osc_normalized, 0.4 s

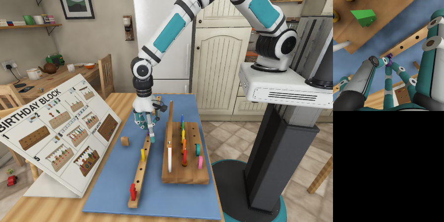R 547 314 72, -3 0 -100, 98 21 -3, 10, tips 0 -11 147, 112 -36 130, 8 11 147, -7 11 147, -112 -36 130. Base. Camera 311 825 473, 25 -83 -51, -96 -27 -2

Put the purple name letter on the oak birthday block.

[-0.003, -0.002, 0.158, 0.000, 0.000, 0.000, 1.00, 0.000, 0.006, -0.005, -0.046, 0.016, 0.038, -0.004, -0.007, -0.005, 0.004, -0.006, -0.002, 0.051, 0.015, 0.043, 0.000, 0.000, 0.000]
